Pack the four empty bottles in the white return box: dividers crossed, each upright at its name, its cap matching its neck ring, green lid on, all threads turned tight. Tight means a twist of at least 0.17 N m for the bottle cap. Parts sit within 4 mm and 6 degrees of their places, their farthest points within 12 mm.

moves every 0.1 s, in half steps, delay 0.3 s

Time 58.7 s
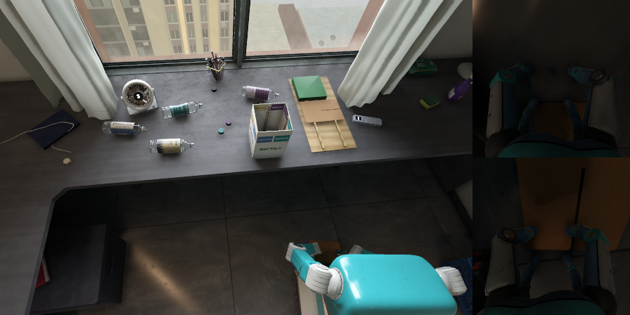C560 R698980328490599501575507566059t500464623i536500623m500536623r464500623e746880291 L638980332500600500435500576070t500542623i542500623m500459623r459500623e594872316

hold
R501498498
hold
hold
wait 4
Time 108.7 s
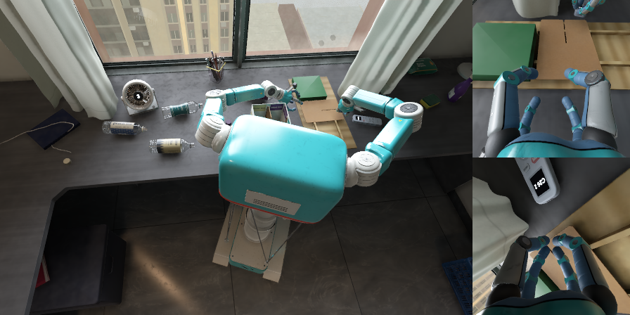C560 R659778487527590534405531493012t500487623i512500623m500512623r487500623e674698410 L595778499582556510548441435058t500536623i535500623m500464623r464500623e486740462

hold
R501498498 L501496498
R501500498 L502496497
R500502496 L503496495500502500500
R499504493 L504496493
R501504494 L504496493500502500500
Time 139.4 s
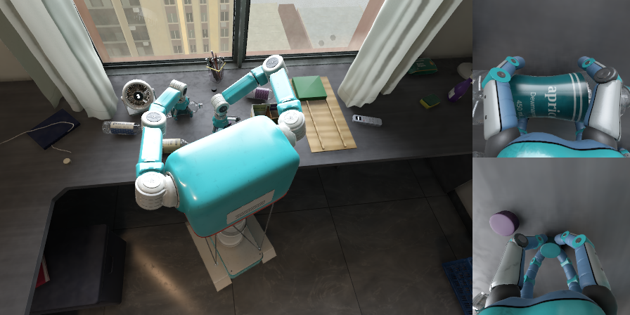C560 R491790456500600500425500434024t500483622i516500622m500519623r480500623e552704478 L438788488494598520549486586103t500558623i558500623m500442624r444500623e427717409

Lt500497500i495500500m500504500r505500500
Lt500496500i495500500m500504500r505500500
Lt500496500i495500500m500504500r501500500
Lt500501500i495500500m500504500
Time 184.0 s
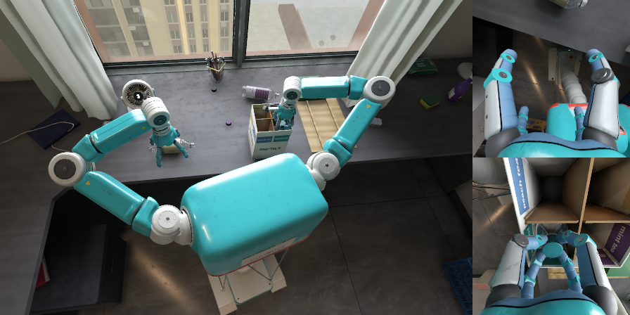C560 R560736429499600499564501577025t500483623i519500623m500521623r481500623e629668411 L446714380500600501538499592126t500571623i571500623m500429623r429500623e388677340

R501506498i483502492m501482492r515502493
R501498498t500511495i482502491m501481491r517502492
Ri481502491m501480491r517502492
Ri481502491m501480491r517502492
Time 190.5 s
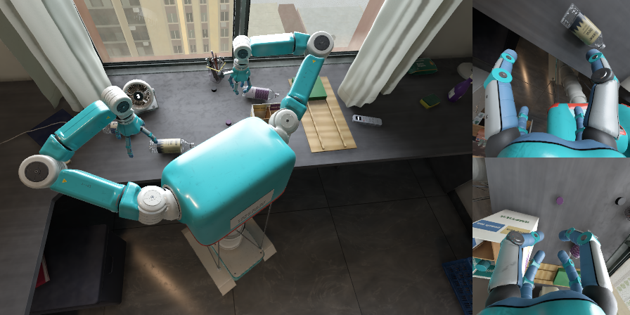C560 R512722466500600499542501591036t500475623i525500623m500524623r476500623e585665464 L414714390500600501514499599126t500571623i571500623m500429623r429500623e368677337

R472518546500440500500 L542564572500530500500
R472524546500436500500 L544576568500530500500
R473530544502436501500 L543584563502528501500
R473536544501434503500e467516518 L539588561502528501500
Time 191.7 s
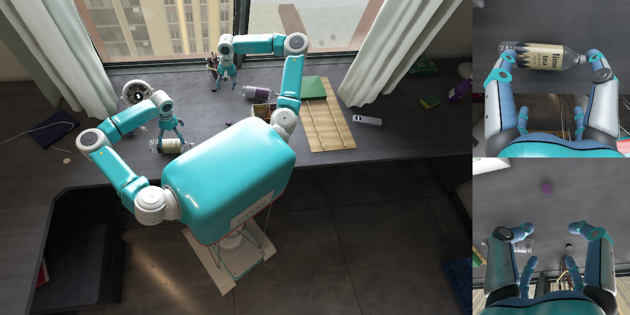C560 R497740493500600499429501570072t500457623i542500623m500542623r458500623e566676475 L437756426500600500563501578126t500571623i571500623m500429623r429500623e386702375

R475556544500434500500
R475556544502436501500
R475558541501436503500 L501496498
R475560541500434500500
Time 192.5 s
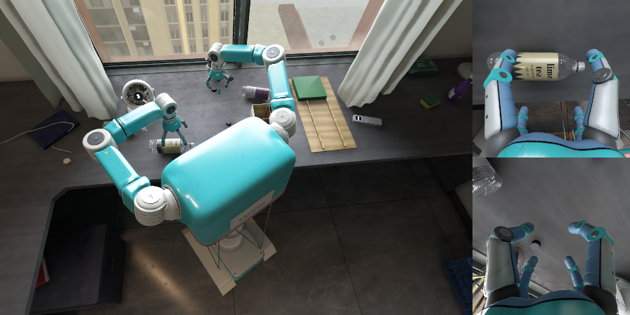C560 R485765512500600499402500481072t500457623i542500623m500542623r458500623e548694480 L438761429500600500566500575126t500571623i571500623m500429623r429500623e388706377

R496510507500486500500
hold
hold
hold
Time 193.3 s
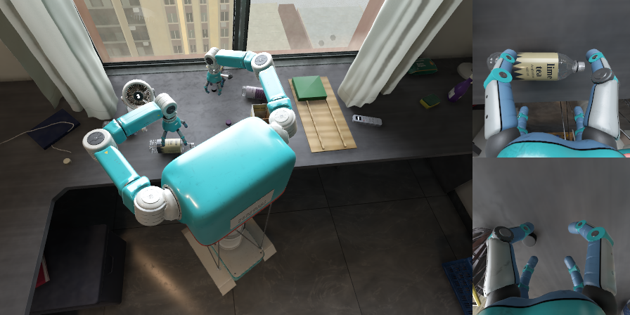C560 R481776519500600500415500448072t500457623i542500623m500542623r458500623e539702480 L438761429500600500566500575126t500571623i571500623m500429623r429500623e388706377

R495508518508508498500t500512500i488500500m500488500r512500500 L492510498t500495500i496500500r505500500
R492514526511512497500t500506500i495500500m500495500r505500500 L489514499t500497500i496500500m500504500r503500500
R489518533515514494500t500508498i489500497m500490497r511500497 L485520498t500499501i497500501m500503501r503500501
R488522537517516494500t500503500i497500500m500497500r503500500 L481526496502502501500t500491502i484500502m500517502r517500502
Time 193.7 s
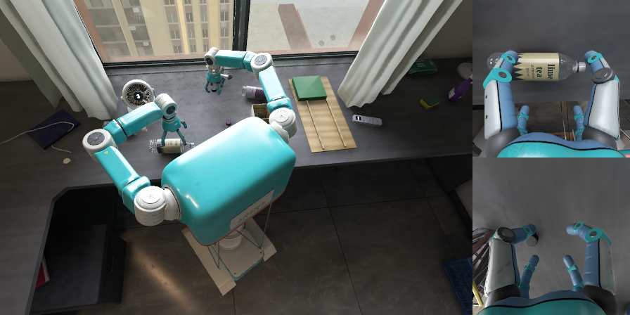C560 R481776520501600501414501449061t500463623i537500623m500537623r463500623e538703479 L438762429500600500566500575121t500567623i567500624m500433624r433500623e387706377

R490524534515516494500t500505498i492500498m500493498r508500498 L479532497t500499501i497500501m500503501r504500501
R494526527511512497500t500513495i482500493m500482493r518500493 L479534497t500488501i482500501m500518501r518500501
R497526517508506498500t500502500i496500500m500497500r503500500 L482534499t500503498i507500498m500493498r492500498
R500524509t500509497i488500495m500488496r512500495 L488534498499500502500m500492498
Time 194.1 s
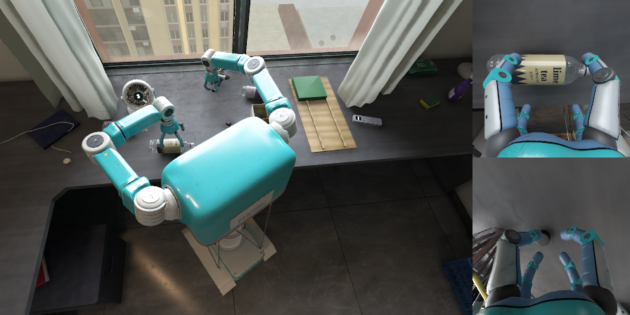C560 R479781527505599511409509459041t500473622i527500622m500527622r473500622e530707477 L434767429500600500567500574111t500563624i562500625m500439624r439500624e386708375

R503520504t500493503i510500504m500509504r490500504 L493532496
R503516502 L497530498500502500500
Ri513500505m500510504r487500505 L498528499t500501500
R504512497i507500502r485500507 L500526500
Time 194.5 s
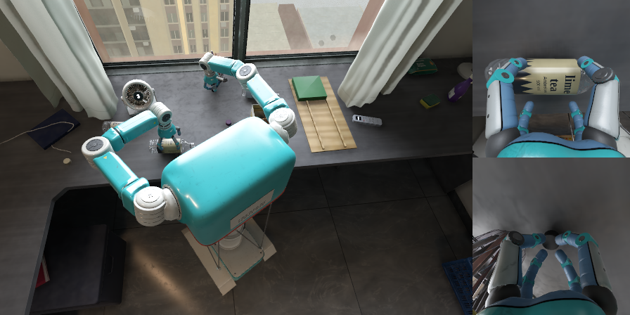C560 R478787532508598516407513465026t500479621i517500620m500518620r482500620e523713474 L430775428500600500567500574105t500560624i558500625m500442625r442500624e385713373

R503510495496500500500i502500501r482500508 L501522503
R501512489492500502500r481500508 L502520501
R499514481488500505500i499500500r484500506 L500518500
R493504475485500506500r497500501 L501516498
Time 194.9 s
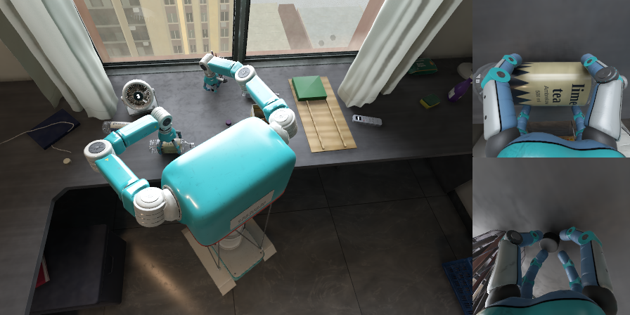C560 R477788532507598517407513465039t500474623i527500623m500526623r483500618e522714473 L430782428500600500568500574113t500563623i563500623m500437623r437500623e385716373

R490498474484500507500r506500498 L501512498
R489498475484500507500r509500497 L501510498
R494496483488500505500 L500508500
R495496488494500503500r504500499 L501506498
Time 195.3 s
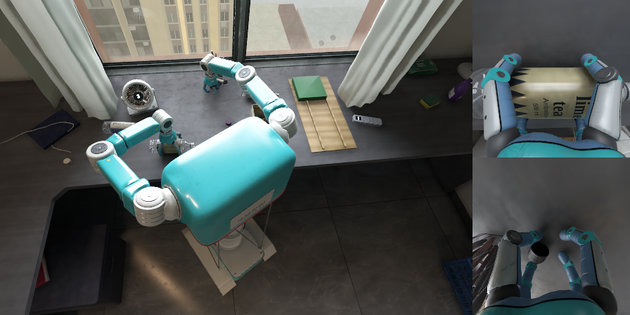C560 R476789529504599510407507464039t500474623i526500623m500526623r464500626e522716473 L430786428500600500568500574113t500563623i563500623m500437623r437500623e386719373

hold
R502496497
hold
hold
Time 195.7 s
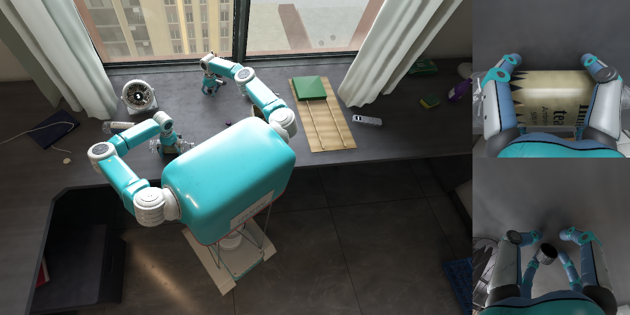C560 R474790525500600501407501464040t500474623i526500623m500526623r472500623e521717473 L430789428500600500568500574113t500563623i563500623m500437623r437500623e386720373

Lt500499500i499500500r501500500
R500494500500496500500 L500498500t500493500i495500500m500504500r505500500
R498490499499492502500 L502500501t500494500
R498486499497486501500 L502502501i495500500m500504500r505500500
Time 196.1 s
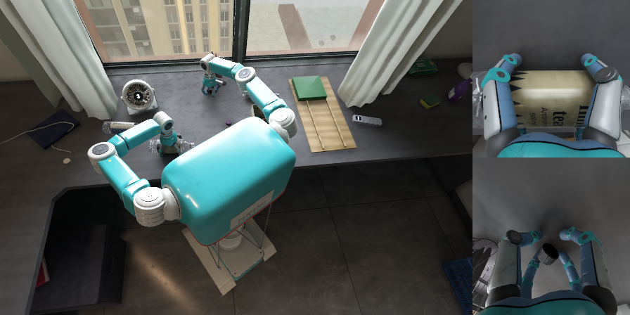C560 R474790525500600501407500464040t500474623i526500623m500526623r473500623e522716473 L430789428500600500568500574113t500563623i563500623m500437623r437500623e386720373

R497484501498482499500 L501502498i495500500m500504500r505500500
R496486500500484500500 L501500498t500499500i495500500m500504500r505500500
R498488499500488500500 Lt500498500i495500500m500504500r505500500
R504492497 Lt500497500i495500500m500504500r505500500
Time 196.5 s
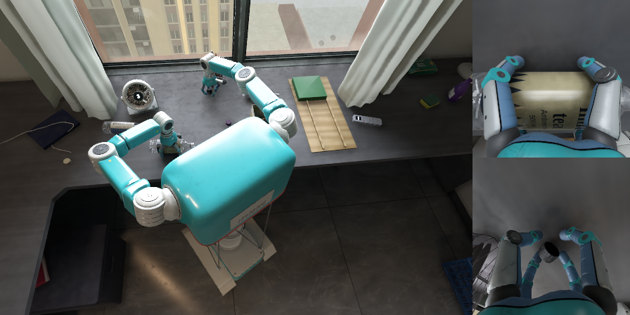C560 R474788525500600500409500458040t500474623i526500623m500527623r473500623e521716473 L430789429500600500568500574104t500558623i559500623m500440623r441500623e386720373

R504494493 Lt500497500i495500500m500504500r505500500
R505492491 Lt500497500i495500500m500505500r505500500
R508490491 Lt500497500i495500500m500505500r505500500
R508488491 Lt500497500i495500500m500505500r505500500
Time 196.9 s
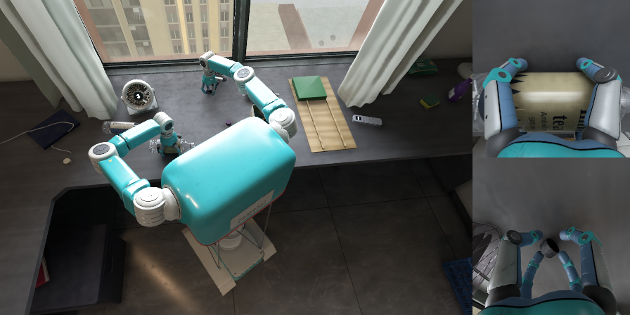C560 R474786525500600500413500450040t500474623i526500623m500527623r473500623e520715473 L430790429500600500568500574098t500556623i553500623m500445623r447500623e387721373

R507490488 Lt500496500i495500500m500505500r505500500
R508490486e524482511 Lt500501500i495500500m500505500r500500501
R508492486e520482509 Lt500498500r505500500
R508492486 Lt500490500i487500499m500514499r515500499
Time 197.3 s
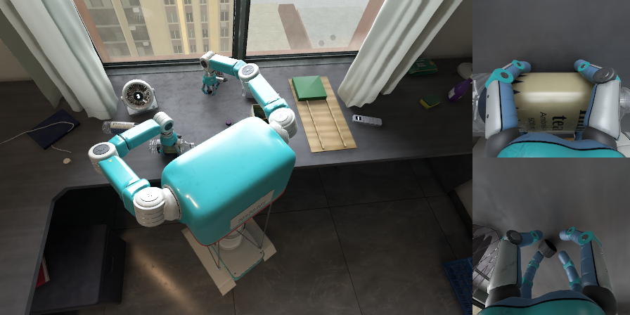C560 R475785524500600500413500450040t500474623i526500623m500527623r473500623e526713475 L430790429500600500568500574089t500552623i548500623m500450623r452500623e387721373

R509494484 Lt500483499i478500496m500522497r525500496
R511496485 Lt500482499i475500495m500525496r526500495
R510498487 Lm500521496
R505498491 Li481500496m500518497
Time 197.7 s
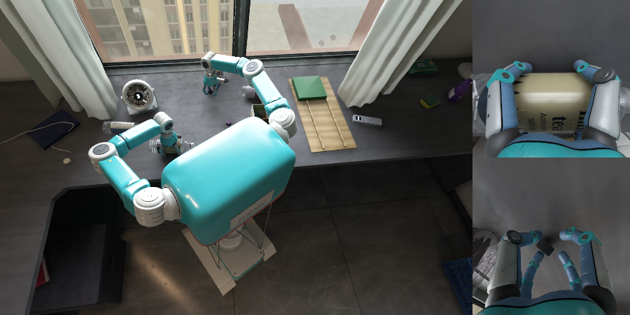C560 R476784521500600500413500450040t500474623i526500623m500527623r473500623e530709477 L430790429500600500568500574085t500551623i546500623m500453623r454500623e386721373

R503498495
R502498497 Li481501496r523501495
hold
hold
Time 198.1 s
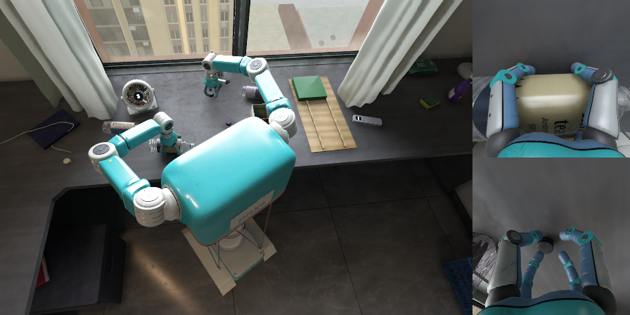C560 R478784518500600500413500451040t500474623i526500623m500527623r473500623e534708478 L430790429500600500568500574076t500547623i540500623m500458623r457500623e386721373

hold
R496498503 Li482501496m499518497r523501495
R494498506 Li482501496m499518497r523501495
R489500512 Li482502496m499518497r523502495
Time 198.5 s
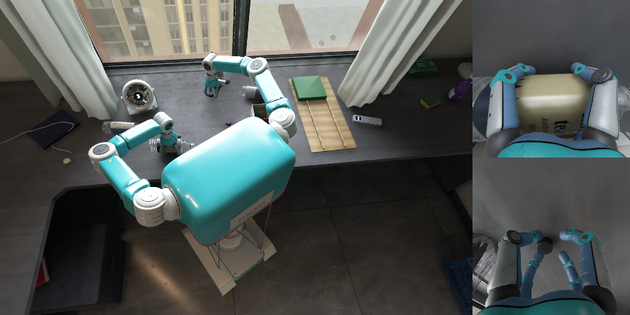C560 R478784518500600500413500450040t500474623i526500623m500527623r473500623e534708479 L430790429500600500568500574076t500547623i540500623m500458623r457500623e386721373

R484502516 Li482502496m499518497r523502495
R486506513 Li482502496m498518497r523502495
R491510508502500501500 Li482502496m498518497r523502495
R498512503 Li482502496m498517497r523502495
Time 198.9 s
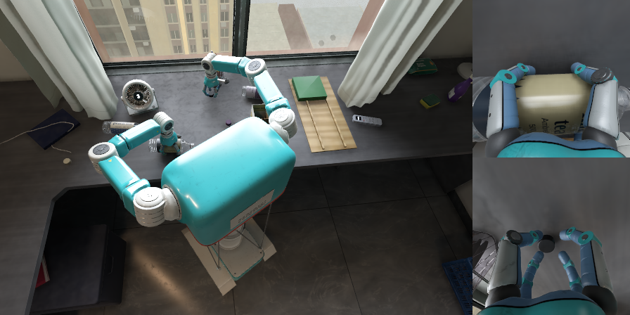C560 R476784520500600499413500450040t500474623i526500623m500527623r473500623e531709478 L430790429500600500568500574076t500547623i540500623m500458623r457500623e386721373

R500514500 Li482502496m498517497r523502495
R500512500 Li482503496m498517497r523503495
R500510500 Li482503496m498518497r523503494
Li482503496m498518497r523503494
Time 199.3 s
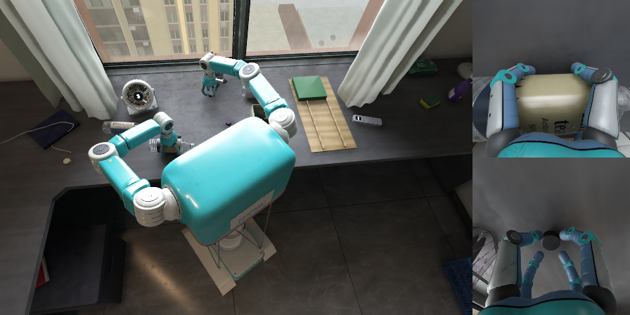C560 R474787522500600500413500451040t500474623i526500623m500527623r473500623e526713475 L430790429500600500568500574076t500547623i540500623m500458623r457500623e386721373

Li482503496m497517497r522503494
R501496498 Li482503496m497517497r522503495
Li482503496m497517497r522503495
Rt500503500i496500500m500496500r504500500 Li482504496m497517497r522504495
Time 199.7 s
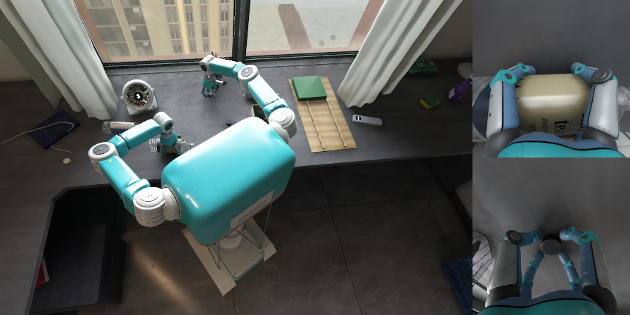C560 R474790522500600500413500450040t500474623i526500623m500527623r473500623e525715475 L430790429500600500568500574075t500547623i540500623m500458623r457500623e386721373

Rt500504500i495500500m500495500r505500500 Li482504496m497517497r522504495
Rt500504500i495500500m500495500r505500500 Li482504496m497517497r522504495
Rt500504500i495500500m500495500r505500500 Li482504496m497517497r522504494
Rt500504500i495500500m500495500r505500500 Li482504496m497517497r522504494
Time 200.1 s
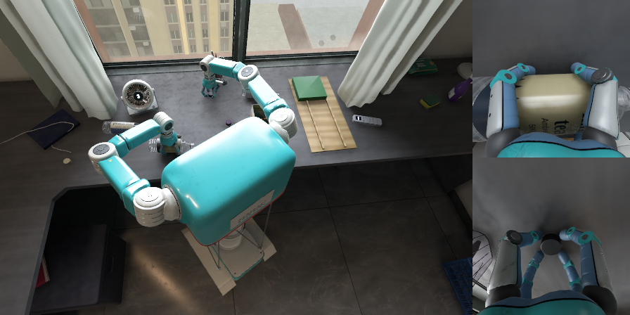C560 R474790522500600500413500450039t500474623i526500623m500526623r474500623e525715475 L430790429500600500568500574075t500547623i540500623m500458623r457500623e386721373

Rt500504500i495500500m500495500r505500500 Li482504496m497516497r522504494
Rt500501500i498500499m500498499r501500499 Li482504496m497516497r522504495
Rt500509496i485500493m500486493r514500493 Li483504496m497516497r522504495
Rt500518490i473500484m500474484r526500484 Li483504497m497516498r522504495
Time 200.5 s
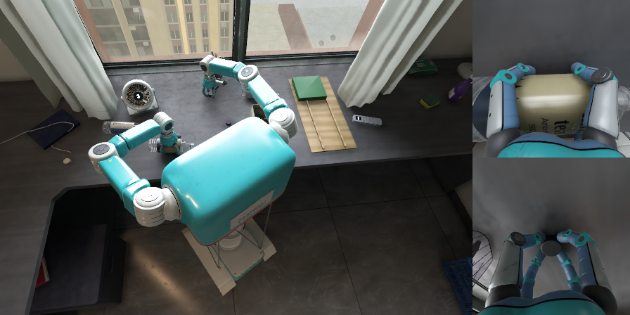C560 R474790522500600500413500450029t500479623i521500624m500521623r479500623e525715475 L430790429500600500568500574075t500547623i540500623m500459623r457500623e386721373

Rt500524485i467500476m500467477r533500477 Li483504497m497516498r522504495
Rt500523486i468500477m500468478r532500478 Li483505497m496516498r522505495
Rt500522487i468500478r531500479 Li483505497m496516498r522505495
Rm500469479 Li483505497m496515498r522505495
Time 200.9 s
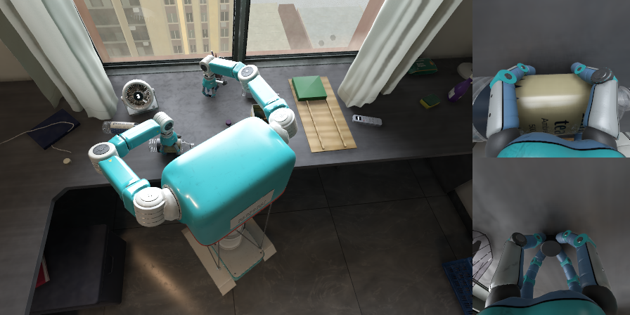C560 R474789522500600500413500450025t500480623i519500623m500519623r481500622e525715475 L430790429500600500568500574075t500547623i540500622m500459623r457500623e386721373

Li483505497m496515498r522505495
Li483505497m496515498r522505495
R501494498 Li483505497m496515498r522505495
R501480498 L501488498i483505497m496515498r522505495
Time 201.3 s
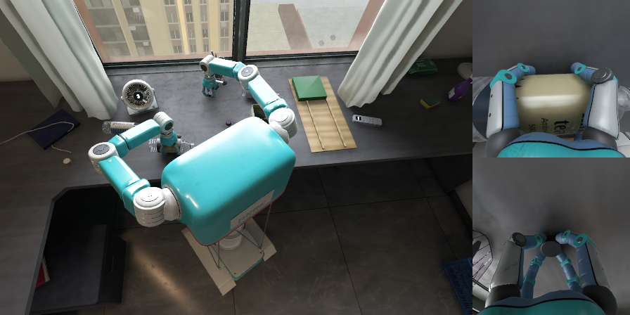C560 R474790522500600500413500450024t500481622i518500622m500518622r481500622e525715475 L430790429500600500568500574075t500547623i540500623m500459623r457500623e386721373

R501462498 L501474498i483505497m496515498r522505495
R499432493500496500500 L500450500i483505497m496515498r522505495
R495410481500488500500e526436515 L502432501503498499500i483505497m496515498r522505495
R481404457500470500500 L503424504512494491500i484506497m496515498r522505495
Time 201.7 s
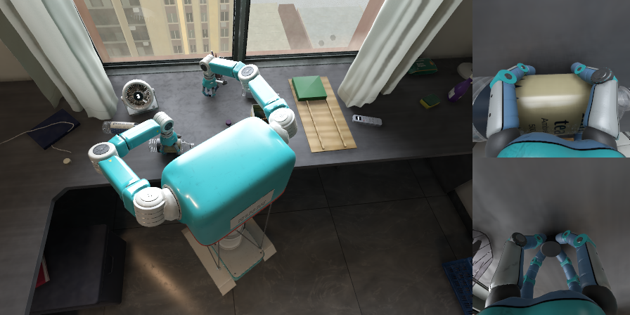C560 R474788522500600500413500451024t500481622i518500622m500518622r481500622e525714475 L430789429500600500568500574075t500547623i540500623m500459623r457500623e386720373

R470414430500452500500 L503426504520488481500i484506497m496514498r522506495
R465418419500444500500 L502438508525482473500i484506497m496514498r522506495
R467418420498442499500 L503452511529478468500i484506497m496514498r522506495
R467420420498442499500 L503464511530478467500i484506497m496514498r522506495
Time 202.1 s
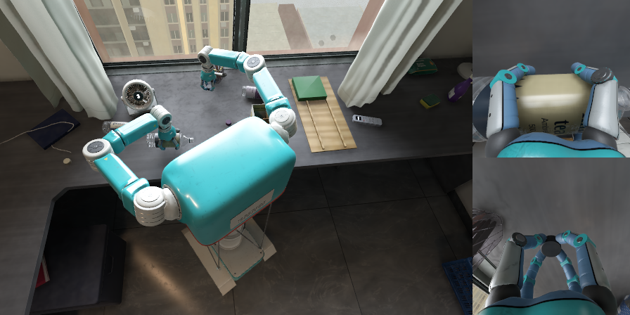C560 R472772518500600500419500441024t500481622i518500622m500518622r481500622e531702478 L430777429502600504566496575075t500547623i540500623m500459623r457500623e383714372

R465418419500442500500 L501468510530480464500i484506497m496514498r522506495
R467418420500440500500e488452489 L502470508528480463500i484506497m495514498r522506495
R467418420498440499500e481454485 L504472509526482462500i484506497m495514498r522506495
R465420419498440499500e478460483 L504476509524482461500i484506497m495514498r522506495
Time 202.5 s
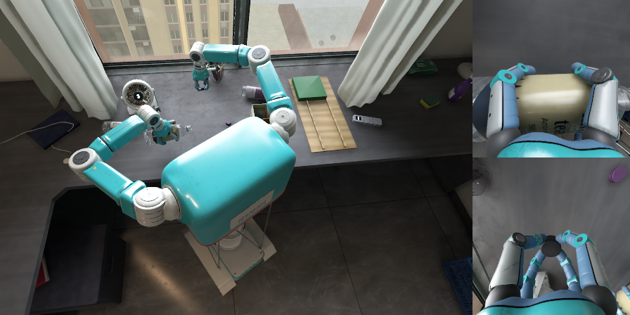C560 R464754500500600500451500413024t500481622i518500622m500518622r481500622e533691478 L431766432522594526550466580075t500547623i540500623m500458623r457500623e375715361

R465422419497440501500e471464482 L503478511524484461500i484506497m495513498r522506495
R465422419497440501500 L503478511525484459500i484506497m495513498r522506495
R467424420500440500500 L506480510524486458500i485507497m495513498r522506494
R467426420500438500500 L506480510522488457500i485507497m495513498r522506494
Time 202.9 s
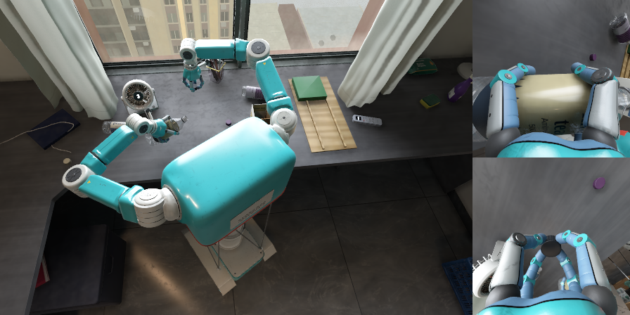C560 R457737483500600501495501400024t500481622i518500622m500518622r481500622e529682475 L432760435542578547525440576075t500547623i540500623m500458623r457500623e371723349

R467430420500438500500 L505480512522490457500i485507497m495513498r522507494
R466434421500440500500 L505482512521490454500i485507497m495513498r522507495
R466438421500440500500e455468461 L507482513521492454500i485507497m495513498r522507495
R468444422498440499500 L506480515520494456500i485507497m495513498r522507494
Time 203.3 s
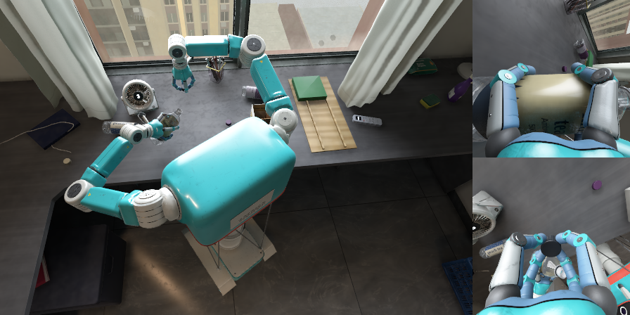C560 R450721465500600500540500408024t500481622i518500622m500518622r481500622e522674470 L433755438557552564496425566075t500547623i540500623m500458623r457500623e371733339

R470452423500440500500 L506480515520494456500i485507497m495512498r522507494
R470466426500442500500 L507482516516496459500i485507497m495512498r522507494
R472480431500446500500 L508484514515498465500i485507497m495512498r522507494
R480492450500460500500 L506486510512500475500i485507498m495512499r522507495
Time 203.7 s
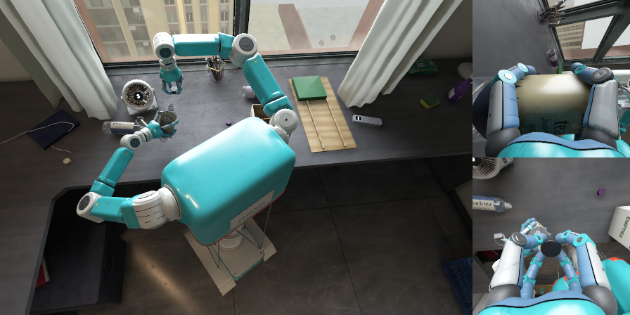C560 R442708448500600500577500436024t500481622i518500622m500518622r481500622e512668462 L434750441565521573466422553075t500547623i540500623m500458623r457500623e378748334

R487500470500476500500 L503490506507500483500i485507498m495512499r522507495
R494500485500488500500 Li486508498m495512499r522507495
L503496499501500498500i485508497m494512498r522507495
Li485508497m494512498r522507495
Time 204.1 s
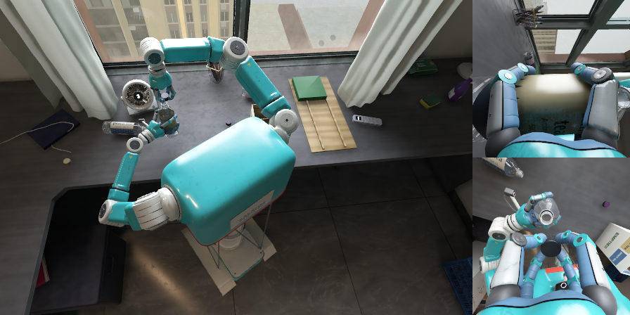C560 R436704435500600500595500469024t500481622i518500622m500518622r481500622e504667455 L435747444566495575445429544075t500547623i540500623m500458623r457500623e390762334

R503498499 Lt499486498i486508497m494512498r522507494
Li486508498m494512499r522508495
Li486508498m494512499r522508495
Li486508498m494512499r522508495
R503498499 Li486508498m494512499r522508495
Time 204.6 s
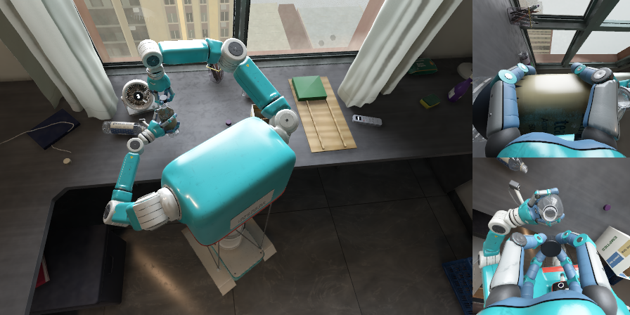C560 R435704433500600500597500475024t500481622i518500622m500518622r481500622e503667454 L435746445566492575443430543075t500547623i540500623m500458623r457500623e392763334

Li486508498m494512499r522508495
Li486508498m494512499r522508495
Li486508498m494512499r522508495
Li486508498m494512499r522508495
R499502502500500504500 Li486508497m494512498r522508495
R495510509501500510500 Li487508497m494512498r522508495
R492520518502498517500e520506522 Li487508498m494512499r522508495
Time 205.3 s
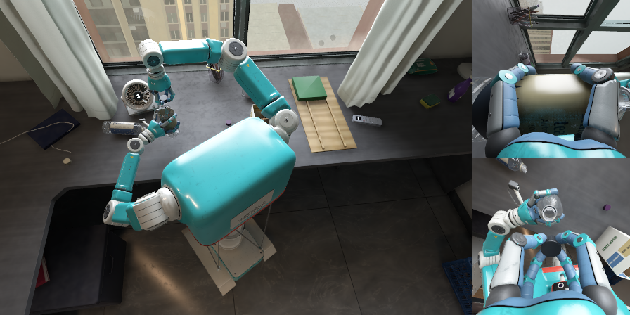C560 R436704433500600500597500475024t500481622i518500622m500518622r481500622e503668454 L435746445566492575443430543075t500546622i540500623m500458623r457500623e392763334

R487530527502498522500 Li487508498m493511499r522508495
R488532525503500520500 Lt499487499i487508498m493511499r522508495
R494530515502500513500 Lt499487499i487508498m493512499r522508495
R499522506501500507500 Lt499487499i487508498m493512499r522508495
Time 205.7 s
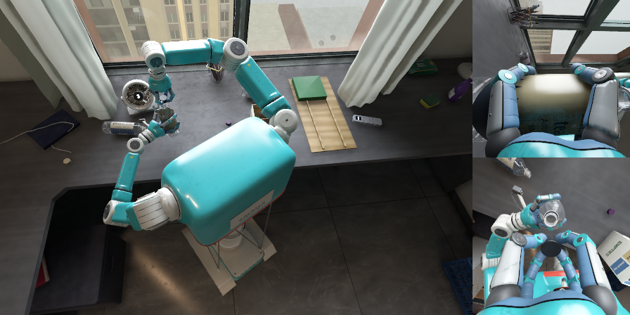C560 R434707435493600501597507475024t500481622i518500622m500518622r481500622e506669457 L435746445566492575443430543075t500546622i540500623m500458623r457500623e392763334

R500514500 Lt499487499i487508498m493512499r522508495
R501506498 Lt499487499i487508498m493512499r522508495
R499502497 Lt499487499i487508498m493512499r522508495
R497500498 Lt499487499i487508498m493512498r522508495
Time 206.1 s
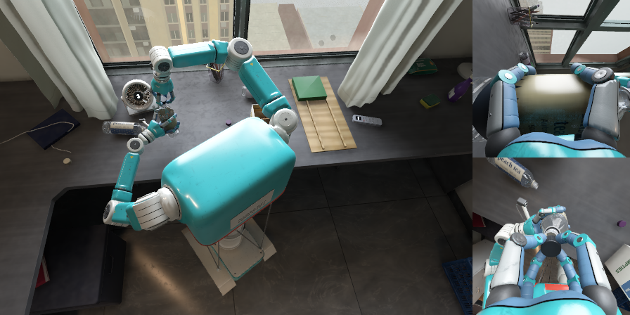C560 R432714439482598502595517475024t500481622i518500622m500518622r481500622e509673462 L435746445566492575443430543075t500546622i540500623m500458623r457500623e392763334

R494498499t500522486r531499480 Lt499487499i487508498m493512498r522508495
R493498496501500498500 Lt499487499i487508498m493512498r522508495
R495498493501500494500 Lt499487499i487508498m493511499r522508495
R497500494500500491500 Lt499487499i487508498m493511499r522508495
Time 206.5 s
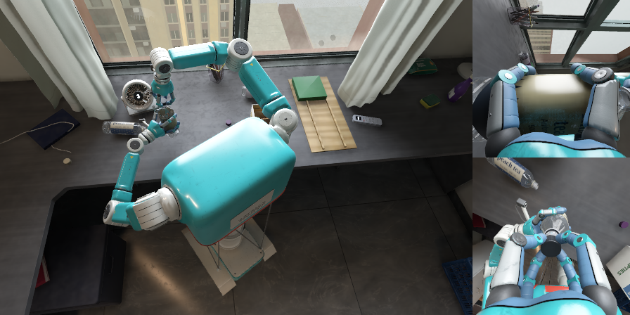C560 R432715439482598502595518475024t500481622i518500622m500518622r481500622e509674462 L435746445566492575443430543075t500546622i540500623m500458623r457500623e392763334

R497500505500500488500 Lt499487499i487508498m493511499r522508495
R497500505501500487500 Lt499487499i488508498m493512499r522508495
R497500496501500482500 Lt499487499i488508498m492512498r522508495
R499498490500500479500 Lt499487499i488508498m492512498r522508495
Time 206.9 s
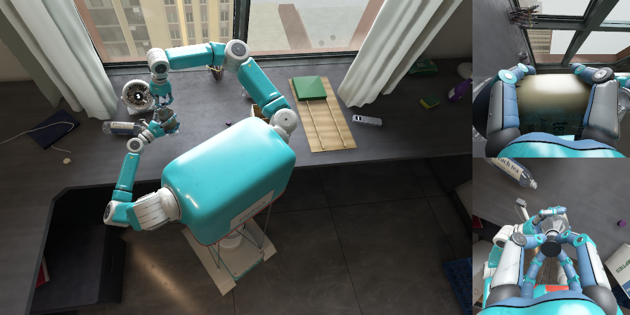C560 R430715439486599502596514475024t500481622i518500622m500518622r482500622e506673460 L435746445566491575442430543075t500546622i540500623m500458623r457500623e393764334

R498498495500500479500 Lt499487499i488508498m492512498r522508495
R500502500500500484500 Lt499487499i488508498m492511499r522508495
R503506502 Lt499487499i488508498m492511499r522508495
R504504500 Lt499487499i488508498m492511499r522508495
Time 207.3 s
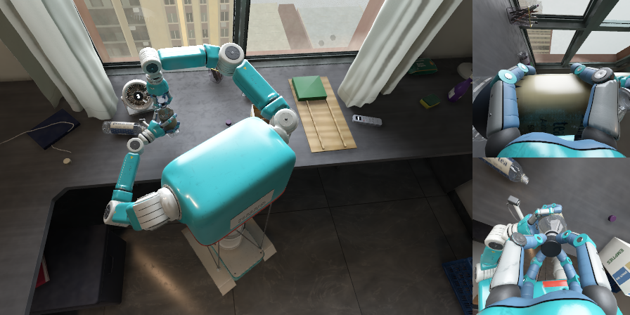C560 R430716439499600502597502475024t500481622i518500622m500518622r482500622e500674455 L435746445566491575443430543075t500546622i540500623m500458623r457500623e393764334

R504502500 Lt499487499i488508498m492511499r522508495
Lt499487499i488508498m492511498r522508495
Lt499487499i488508498m492511498r522508495
Lt499487499i488508498m492511499r522508495
